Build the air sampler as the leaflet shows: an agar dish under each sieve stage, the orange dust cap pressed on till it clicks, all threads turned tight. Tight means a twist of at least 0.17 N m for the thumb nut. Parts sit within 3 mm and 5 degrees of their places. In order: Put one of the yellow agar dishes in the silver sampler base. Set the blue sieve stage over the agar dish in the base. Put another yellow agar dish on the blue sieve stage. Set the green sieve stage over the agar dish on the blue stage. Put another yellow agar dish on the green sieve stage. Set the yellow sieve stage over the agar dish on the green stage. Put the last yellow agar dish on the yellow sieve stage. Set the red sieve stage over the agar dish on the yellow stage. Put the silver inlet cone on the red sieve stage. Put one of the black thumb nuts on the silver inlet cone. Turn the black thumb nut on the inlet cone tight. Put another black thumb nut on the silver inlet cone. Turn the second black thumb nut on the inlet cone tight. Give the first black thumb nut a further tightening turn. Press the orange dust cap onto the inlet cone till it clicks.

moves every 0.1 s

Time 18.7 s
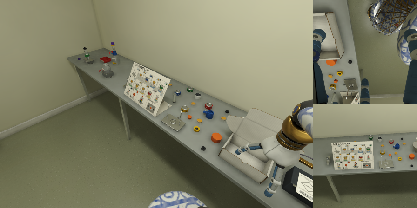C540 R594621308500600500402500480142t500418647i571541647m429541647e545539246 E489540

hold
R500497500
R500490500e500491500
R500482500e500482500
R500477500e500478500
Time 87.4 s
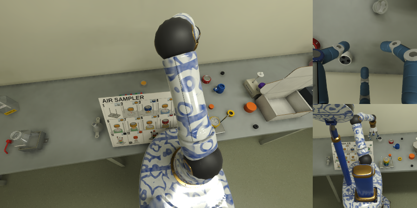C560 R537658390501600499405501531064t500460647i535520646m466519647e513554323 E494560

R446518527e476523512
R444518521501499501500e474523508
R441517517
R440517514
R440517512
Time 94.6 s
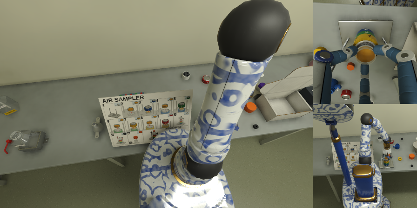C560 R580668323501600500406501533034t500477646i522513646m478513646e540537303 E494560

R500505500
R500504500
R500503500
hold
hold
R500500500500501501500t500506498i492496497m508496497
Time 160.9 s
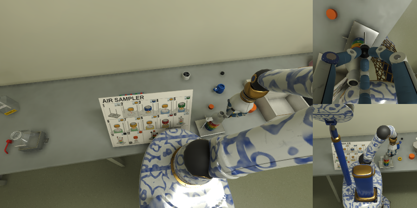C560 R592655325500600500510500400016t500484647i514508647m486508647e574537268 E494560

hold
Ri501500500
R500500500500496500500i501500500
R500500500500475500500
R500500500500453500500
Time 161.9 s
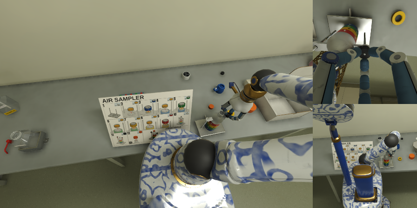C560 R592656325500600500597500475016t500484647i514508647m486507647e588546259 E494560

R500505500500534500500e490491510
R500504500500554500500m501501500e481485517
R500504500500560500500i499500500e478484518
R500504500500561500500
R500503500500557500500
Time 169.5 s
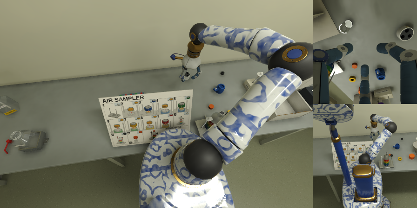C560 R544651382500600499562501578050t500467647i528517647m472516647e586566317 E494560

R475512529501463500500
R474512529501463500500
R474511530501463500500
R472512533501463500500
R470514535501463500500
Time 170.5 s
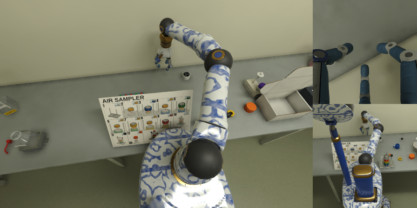C560 R514665415500600499444501583050t500467647i528517647m472516647e557594347 E494560

hold
R500499500501500500500
hold
R500500500
B500497500
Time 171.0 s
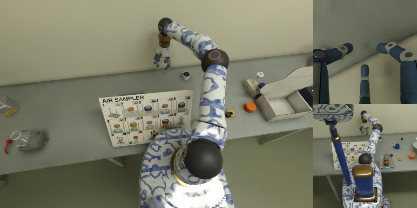C560 R514665416500600500443500582050t500467647i528517647m472516647e556595347 E494560

B499491500
B499484500
B498478500
B498472500
B497466499
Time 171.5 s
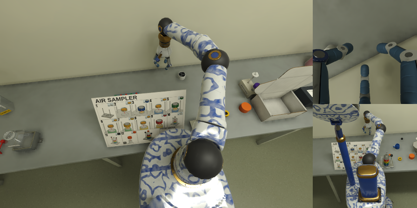C560 R514665416500600500443500582050t500467647i528517647m472516647e556595347 E494560

B497461499
B497457500
B497453500
B496450499
B496447499
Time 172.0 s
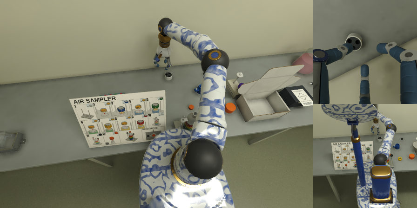C560 R514665416500600500443500582050t500467647i528517647m472516647e556595347 E494560

B496444500
B496443500
B495442499
B495442499
B496443500
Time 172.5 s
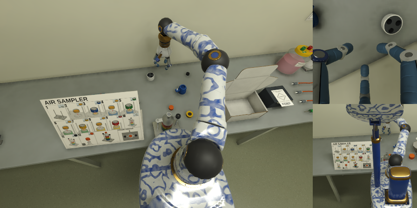C560 R514665416500600500443500582050t500467647i528517647m472516647e556595347 E494560

B496445500
B496447500
B496451499
B496455499
B497458500
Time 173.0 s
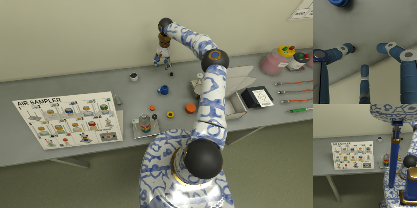C560 R514665416500600500443500582050t500467647i528517647m472516647e556595347 E494560

B497462500
B498468500
B498475499
B498480500
B499486500
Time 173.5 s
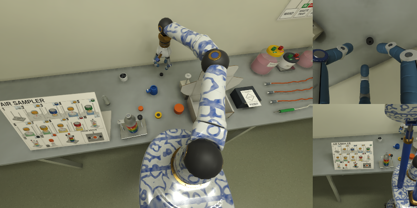C560 R514665416500600500443500582050t500467647i528517647m472516647e556595347 E494560

B500493500
hold
hold
hold
hold
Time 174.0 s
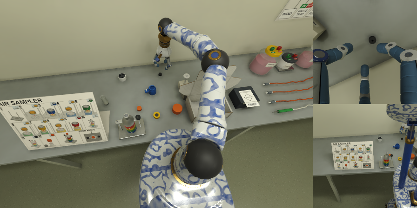C560 R514665416500600500443500582050t500467647i528517647m472516647e556595347 E494560

hold
hold
Re498495499
Re493485498
Re489480497
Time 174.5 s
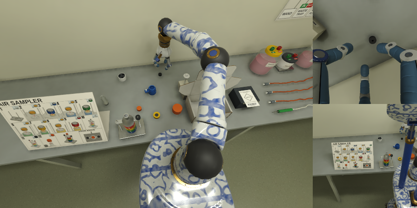C560 R514665416500600500443500582050t500467647i528517647m472516647e554592347 E494560

R500500500e487480497
R500500500e487481496
Re486482496
Re484484496
hold
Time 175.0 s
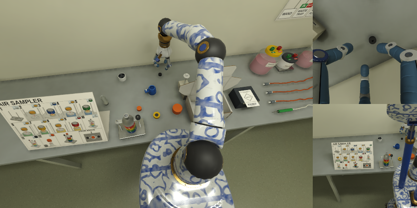C560 R514665416500600500443500582050t500467647i528517647m472516647e547582345 E494560

hold
hold
Re497498500
hold
hold
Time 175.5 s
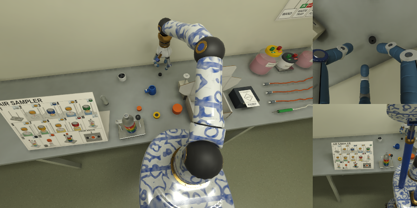C560 R514665416500600500443500582050t500467647i528517647m472516647e545581344 E494560

R503500500 B500500501
R505500500500501500500 B500500503
R507499501 B500500506
R510499502500502500500 B500500509
R512500502500502500500 B500500511
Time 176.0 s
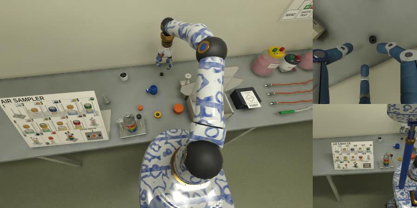C560 R518665417500600500445500583050t500467647i528517647m472516647e548581344 E494560

R515500501500503500500 B500500512
R517500501500503500500 B500500514
R519500502500503500500 B500500516
R521500502500504500500 B500500518
R524499502500504500500 B500500520
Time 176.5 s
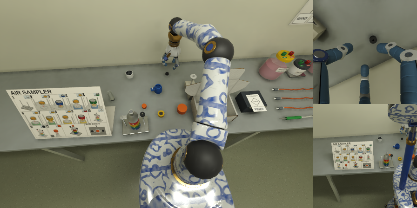C560 R528665418500600500450500587050t500467647i528517647m472516647e553581343 E494560

R525499501500504500500 B500500521
R525500500500504499500 B500500522
R526500500500505499500 B500500522
R527500500500505500500 B500500523
R528500500500505500500e510499497 B500500523
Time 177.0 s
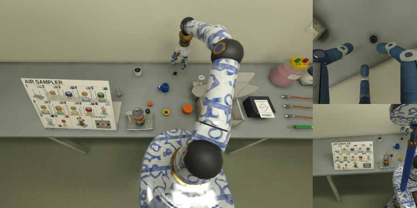C560 R542665418500600500458500591050t500467647i528517647m472516647e560581341 E494560

R527500499500505500500e509498496 B500500523
R527499499500505500500 B500500523
R527499498500504500500 B500500523
R526500498500504500500 B500500522
R524500497500504500500 B500500521
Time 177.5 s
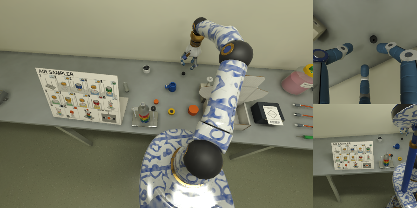C560 R557665417500600500466500594050t500467647i528517647m472516647e566580339 E494560

R523500497500504500500 B500500519
R521499497500504499500 B500500518
R519499497500503499500 B500500517
R516500497500503500500 B500500515
R514500498500503500500 B500500512
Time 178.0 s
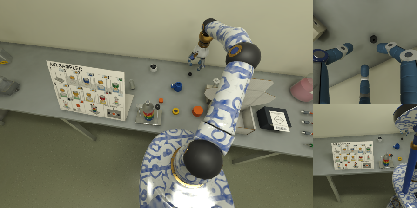C560 R567665415500600500472500596050t500467647i528517647m472516647e571580337 E494560

R512500498500502500500 B500500510
R510500498 B500500508
R507500498500501500500 B500500506
R504500499 B500500504
hold
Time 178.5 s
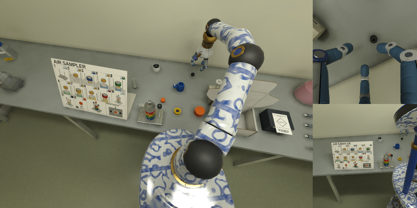C560 R571665415500600500474500597050t500467647i528517647m472516647e573581336 E494560

hold
R500501501
R498510505500499500500
R496521510500498500500e500524510
R494531516500496500500e500539514
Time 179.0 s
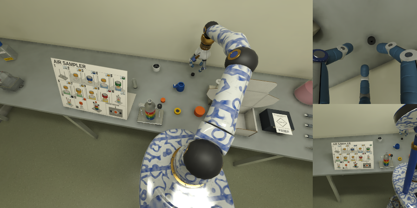C560 R570671418500600500472500596050t500467647i528517647m472516647e573586338 E494560

R494535517500496500500e497544514
R496531512e495534511
R498523505501499500500
R499512501
hold
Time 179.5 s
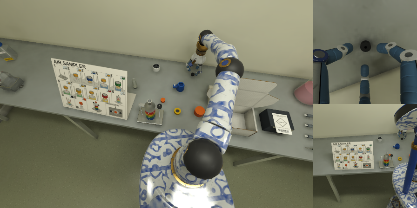C560 R569684422500600500468500595050t500467647i528517647m472516647e571601343 E494560

R500500500
hold
R500501500t500503500i498499500m503499500
R499507500t500505500i496497500m505497500
R499513500t500505500
R499515500t500505500i496497500m505497500
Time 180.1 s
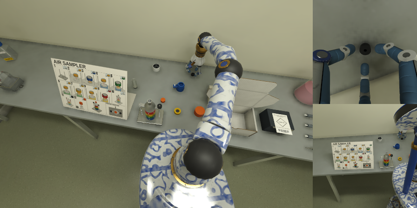C560 R568688422500600500468500595041t500472647i525514647m476514647e571603343 E494560

R499514500t500505500i496498500m505497500
R500512500t500505500i496498500m505497500
R501508500t500505500i496498500m505497500
R500504500t500505500i496498500m505497500
Rt500505500i496498500m505497500
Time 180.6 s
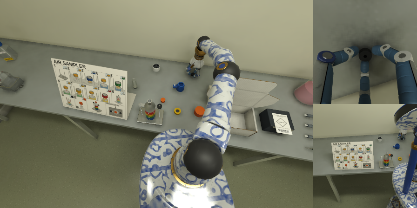C560 R568692422500600500468500595026t500480647i520511647m483510647e570606344 E494560

Rt500505500i496498500m505497500
Rt500505500i496498500m505497500
R500500500t500502499i497498499m504498498
Rt500507496i491495495m510495494
Rt500511494i485491492m515491491
Rt500513493i483491490m516491490
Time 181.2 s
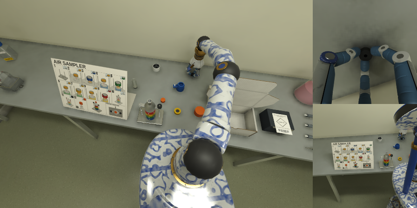C560 R568692422500600500468500595020t500483646i518510646m486508646e570606344 E494560

hold
Rm515492491
R500498499t500512495
R497487497i484490492
R492475493
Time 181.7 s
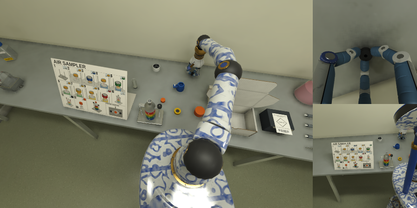C560 R567689421500600500468500595019t500483646i517510646m487507646e571604343 E494560

R480466482
R468463470
R460466461499499500500
R456470458e507460480
R454472458e503465481
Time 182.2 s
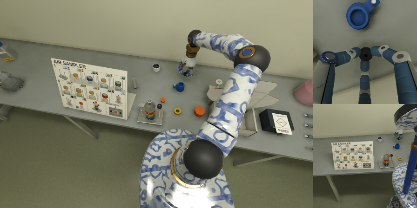C560 R548671403501600501468499595019t500483646i518510646m487508646e576580334 E494560

R454474458499499501500
R453474457
R453474457499499500500t500512494i484489491m514493493
R454475458498499500500
R454475458498499501500
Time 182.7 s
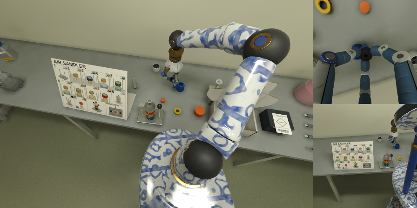C560 R523657380501600501466500594019t500483646i518510646m487508646e571562324 E494560

R454474457499499501500
R454474457499499501500
R453474458499499501500
R454475459499499501500
R453475458
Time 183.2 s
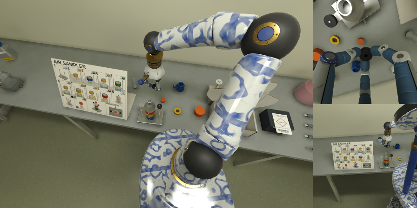C560 R498643357500600501465499594019t500483646i518510646m487508646e560548315 E494560

R454477458499499500500
R458484462i483491490m514492492
R465493468498499501500
R479506481
R491515493
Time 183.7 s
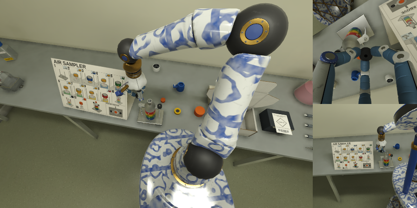C560 R481640342501600500463500593019t500483646i517510646m487508646e549543312 E494560

R497511498
R499504499
hold
hold
R502505502
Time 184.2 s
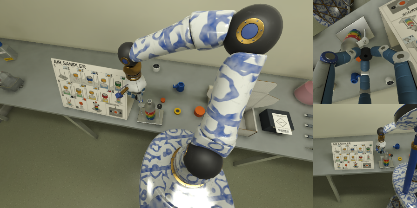C560 R481643341500600500463500593019t500483646i517510646m487508646e548544314 E494560

R504510502
R503512502
R501511501
R500507500t501512494i484489491
hold
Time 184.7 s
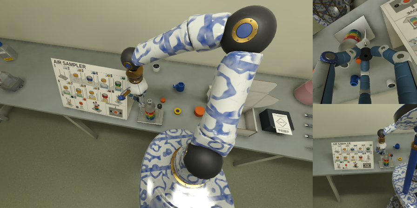C560 R482648342500600499463501593019t500483646i517510646m487508646e548546317 E494560

hold
hold
R500501500
R500503499
R500505499
R500505500
